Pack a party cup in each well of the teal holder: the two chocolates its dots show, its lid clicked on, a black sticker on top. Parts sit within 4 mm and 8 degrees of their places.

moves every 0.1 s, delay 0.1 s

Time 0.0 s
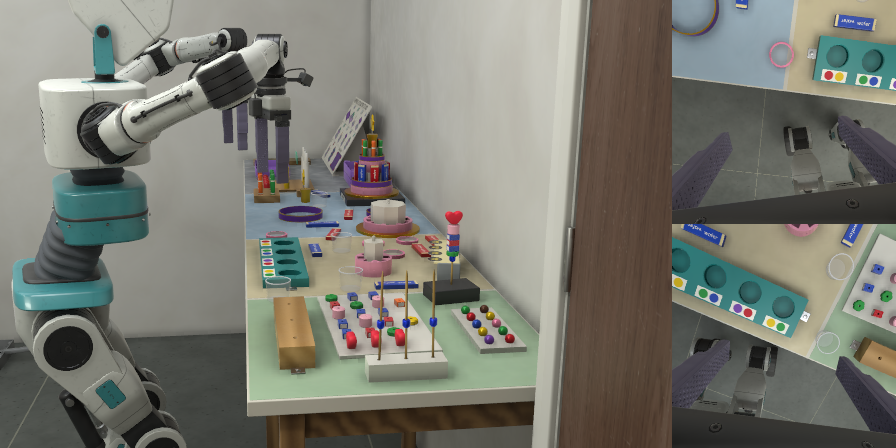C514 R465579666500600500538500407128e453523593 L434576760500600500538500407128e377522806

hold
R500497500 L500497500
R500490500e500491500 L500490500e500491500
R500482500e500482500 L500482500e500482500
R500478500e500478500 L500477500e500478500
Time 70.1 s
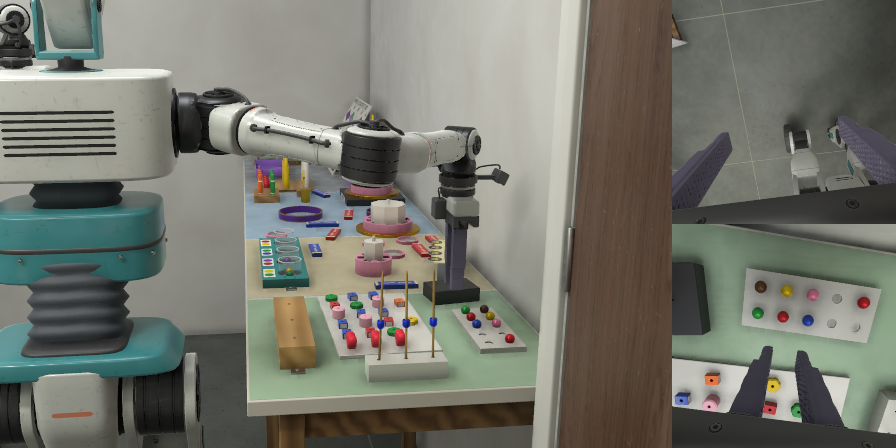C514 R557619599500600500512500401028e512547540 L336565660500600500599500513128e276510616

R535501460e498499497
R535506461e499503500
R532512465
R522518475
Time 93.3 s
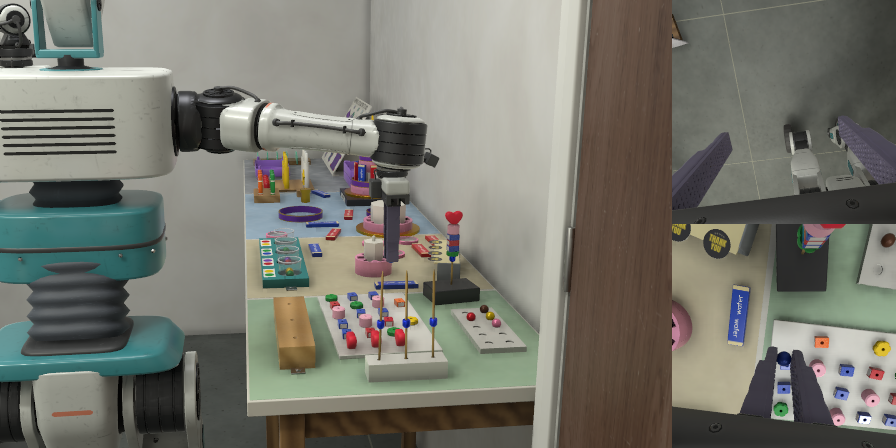C514 R525618645501600499512499401017e526544573 L336565660500600500599500513128e276510616

R467500540
R467500540
R467500541
R467499541
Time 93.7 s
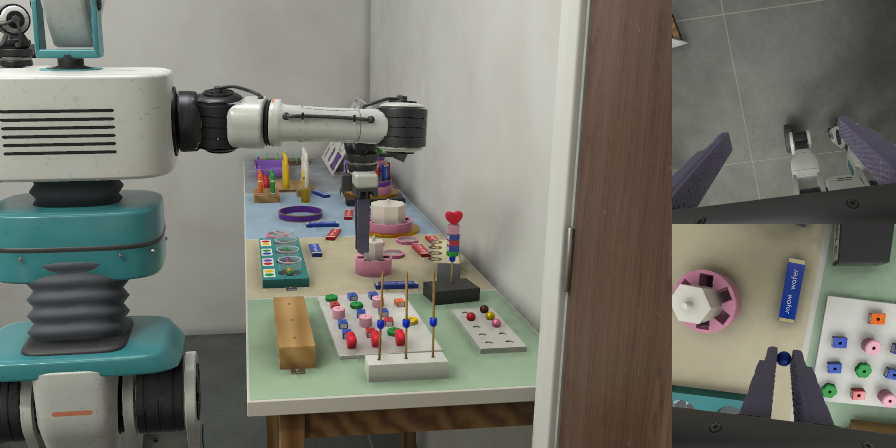C514 R512618660501600499512499401017e528542588 L336565660500600500599500513128e276510616

R467499540
R467500540
R467500540
R467500541
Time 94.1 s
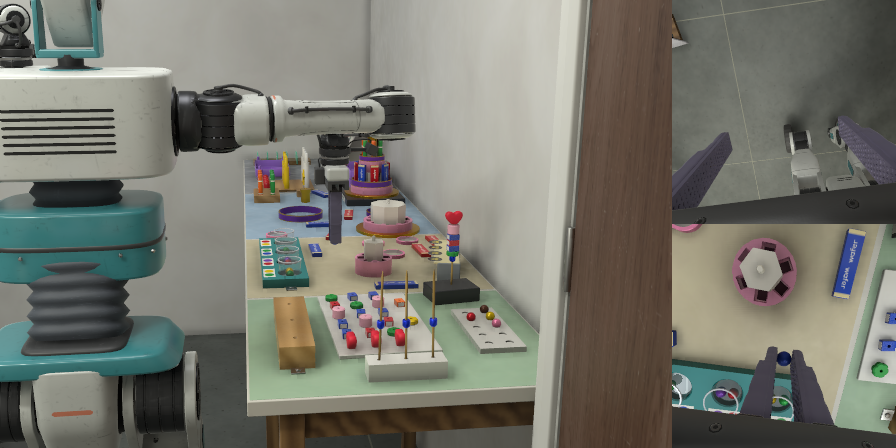C514 R497618678500600499512499401017e524539609 L336565660500600500599500513128e276510616

R467500541e477495544
R467500540e474493543
R467500540
R468506539
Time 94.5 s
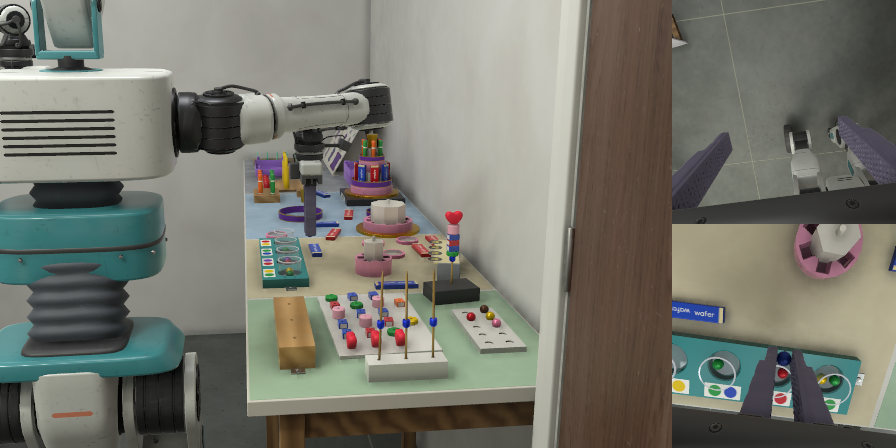C514 R483618696500600499512499401017e514537629 L336565660500600500599500513128e276510616

R471513536
R480518525
R489519513
R497512505
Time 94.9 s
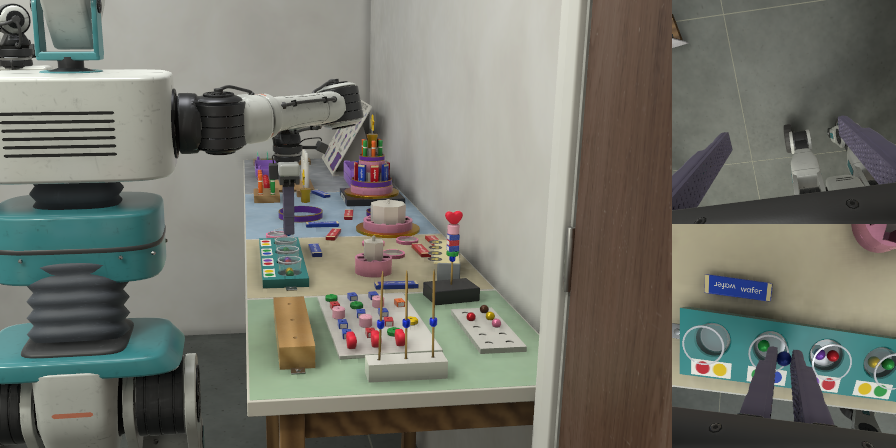C514 R470623710500600499512499401017e501539644 L336565660500600500599500513128e276510616

R500504501
hold
R500500500
R500500500500500500511
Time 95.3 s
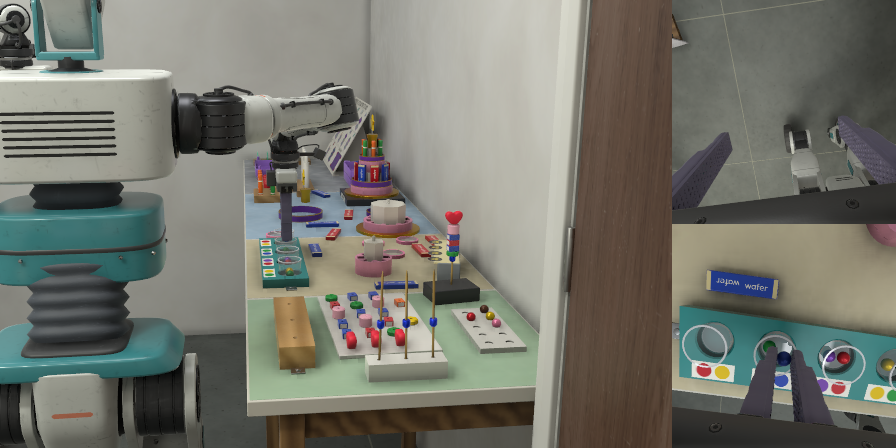C514 R470626712500600500512500401017e499541645 L336565660500600500599500513128e276510616

hold
R500500500
hold
hold
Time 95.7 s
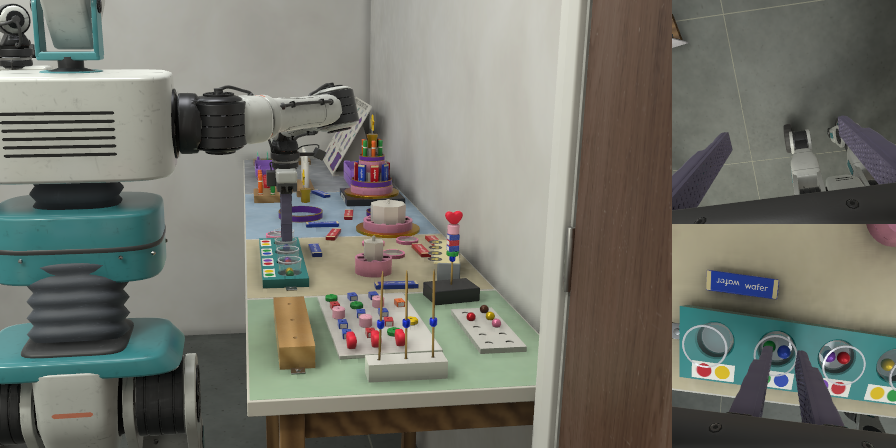C514 R470626712500600500512500401028e499541645 L336565660500600500599500513128e276510616

hold
hold
R500499500
R500496500
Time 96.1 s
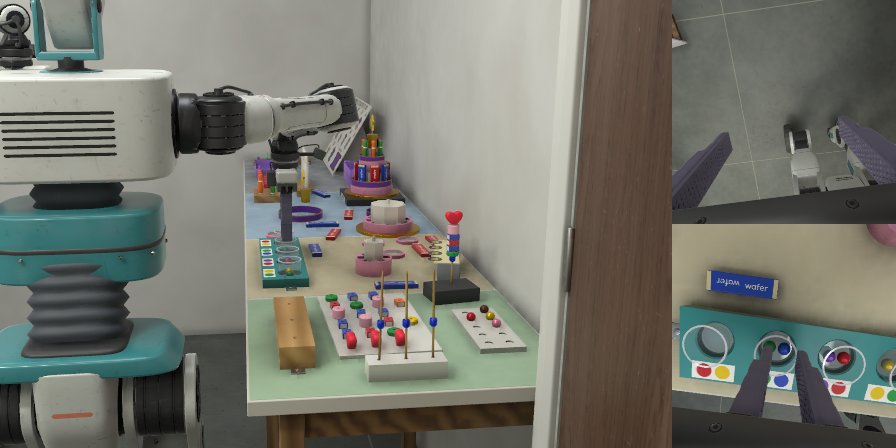C514 R470626712500600500512500401028e499541645 L336565660500600500599500513128e276510616

R501492499
R506488493
R513486485
R523488475500500499500
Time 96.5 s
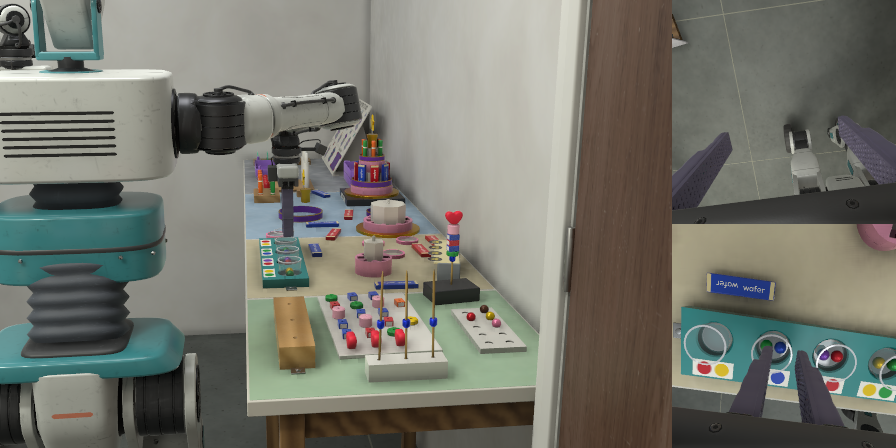C514 R471622710501600500512500401028e501539644 L336565660500600500599500513128e276510616

R531493466
R535497461500500499500
R535499460500500499500
R534500460500500498500
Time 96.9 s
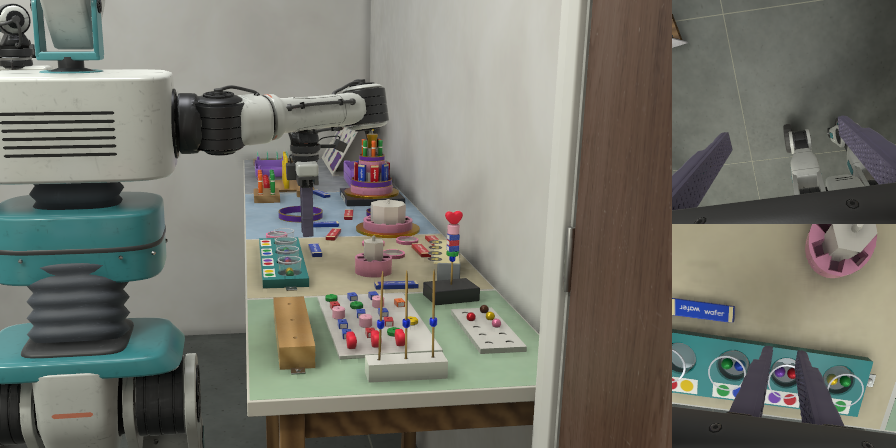C514 R485619695502600501512500401028e513538630 L336565660500600500599500513128e276510616

R534501460
R534500461499500499500
R535500461499500499500
R535500461500500498500
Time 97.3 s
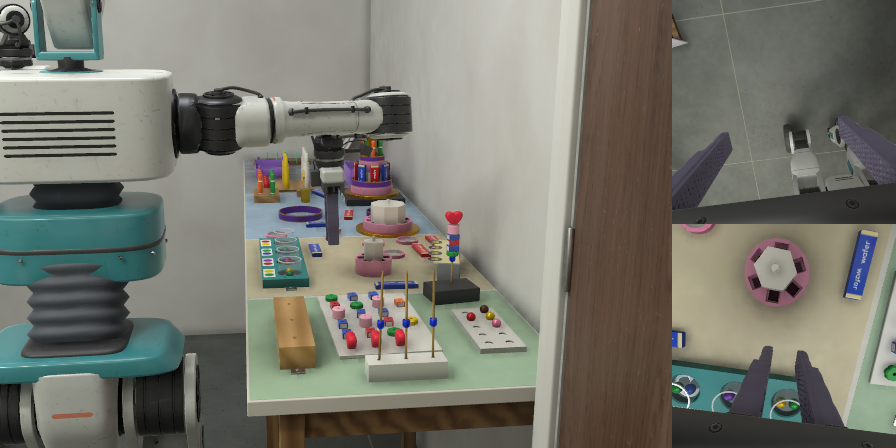C514 R500619678504600501512500401028e523540610 L336565660500600500599500513128e276511616

R534501460
R534501460499500498500
R535500461
R534500461500500498500e498508455
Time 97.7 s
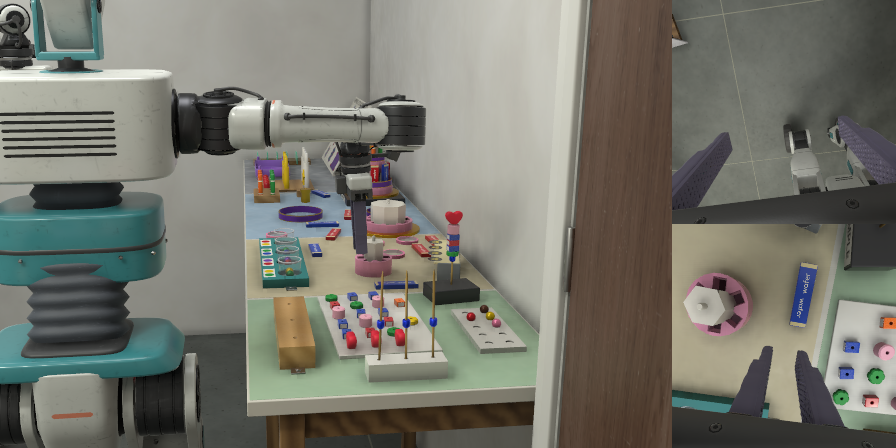C514 R515619660506600501512500401028e527542589 L336565660500600500599500513128e276510616

R534501460e495511455
R534501461500500499500
R535501461499501498500
R535500460
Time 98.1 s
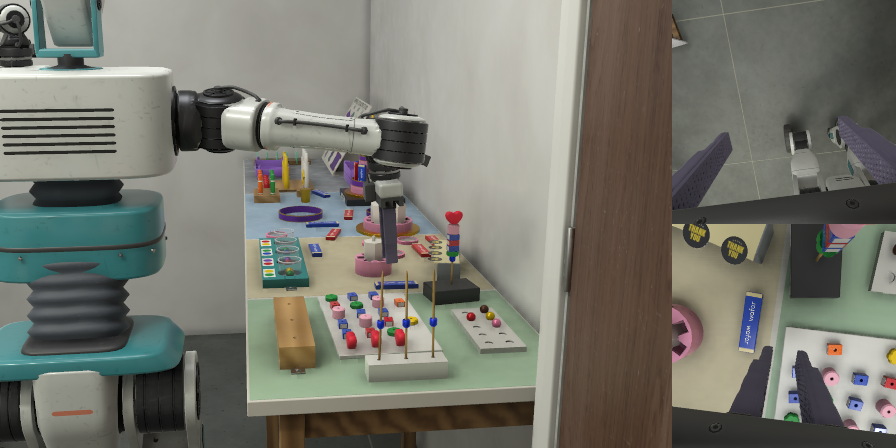C514 R530620643508600502512501401028e526546569 L336565660500600500599500513128e276510616

R535499461500500498500e488503465
R535500461500500498500e487503467
R534500461500500498500e487500471
R534500461e487499474
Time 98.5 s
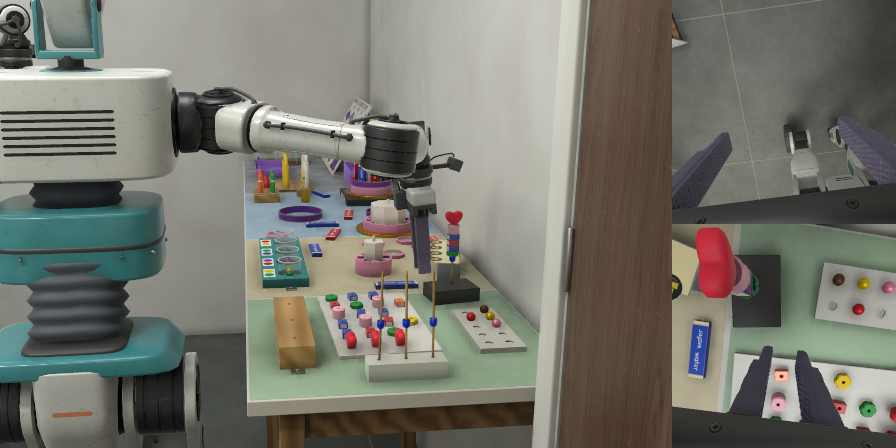C514 R545620626510599502512501401028e521547554 L336565660500600500599500513128e276510616

R534502461500500498500e487500477
R534507462e489501482
R531513465500500498500e491505487
R521518476
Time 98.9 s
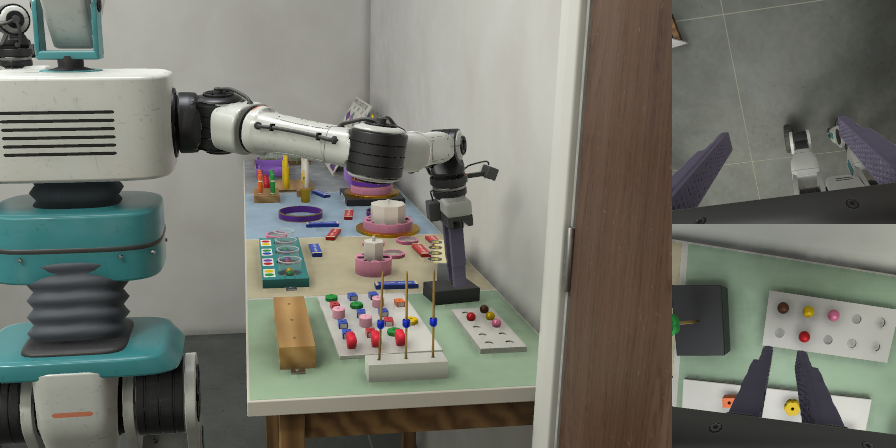C514 R560622609512599502512501401028e515547543 L336565660500600500599500513128e276510616

R511520488
R504513495
hold
hold
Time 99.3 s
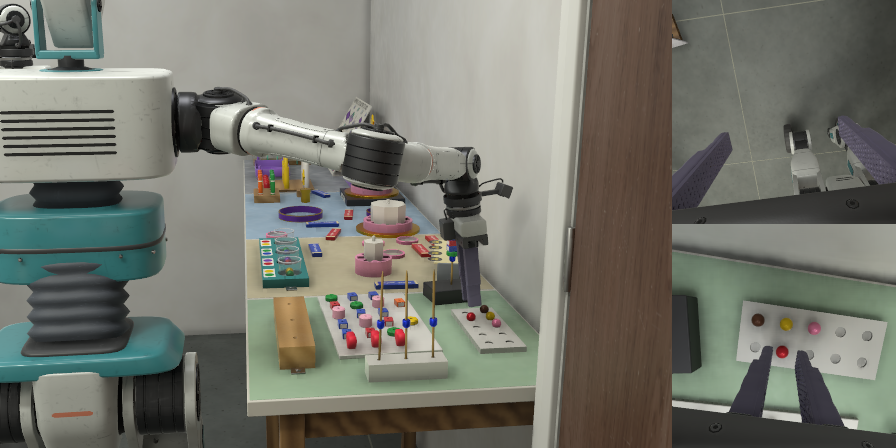C514 R565628604513599502512501401028e513549541 L336565660500600500599500513128e276510616

hold
R501507501499500499500
R501514502
R501516502
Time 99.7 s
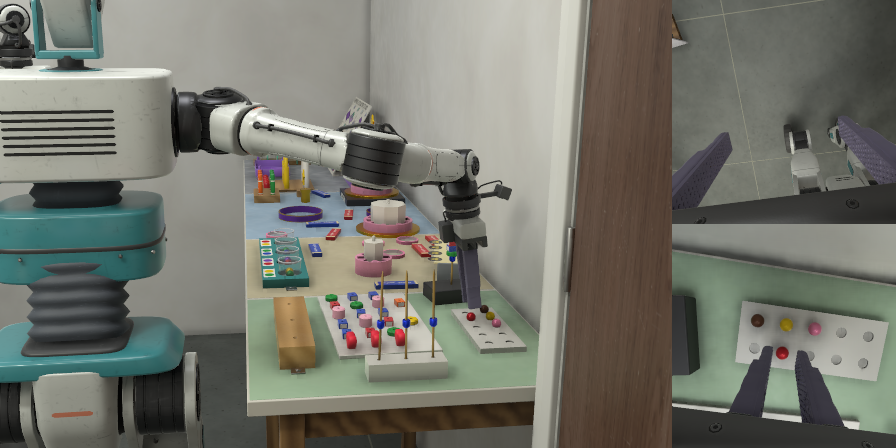C514 R565630604514599501512500401028e514549542 L336565660500600500599500513128e276510616

R500514501e501507503
R499511500
R500508500
hold
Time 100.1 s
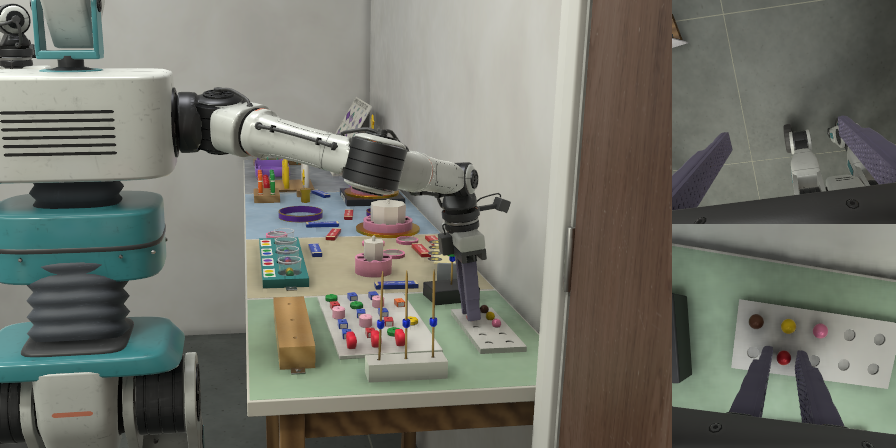C514 R565636604514599501512500401028e514551543 L336565660500600500599500513128e276510616

hold
R500500500500500500486
hold
hold
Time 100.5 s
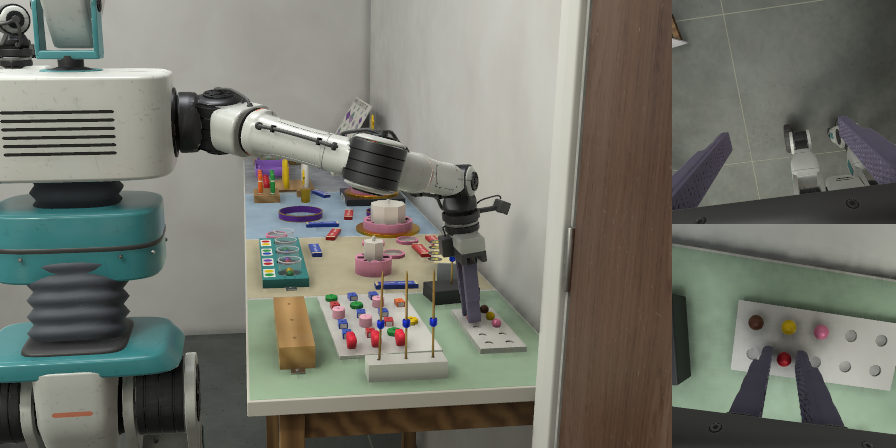C514 R565636605514599501512500401026e514551543 L336565660500600500599500513128e276510616

hold
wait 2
R500491500
R499481500
R497472503e499494497
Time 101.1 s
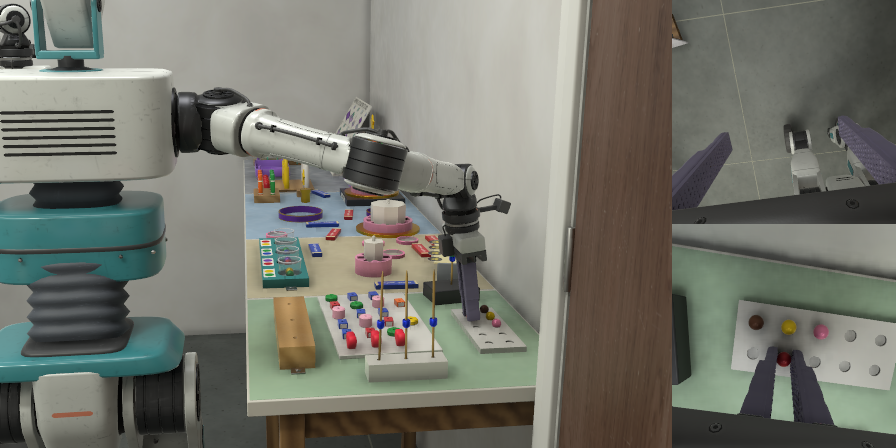C514 R565635605514599501512500401017e514550543 L336565660500600500599500513128e276510616

R493467509500499500500e501493500
R485468521500498500500e504493505
R477474532500497500500
R472485539500496500500
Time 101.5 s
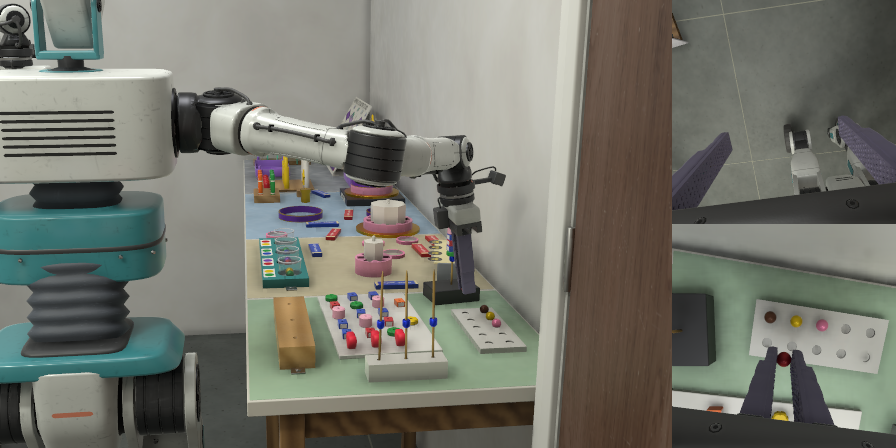C514 R561622609514599502513500401017e515547543 L336564660500600500599500513128e276510616

R470495541499495500500e514497524
R469499543500495501500e514501527
R468500543500495501500e514501531
R468500543500495500500e513500532
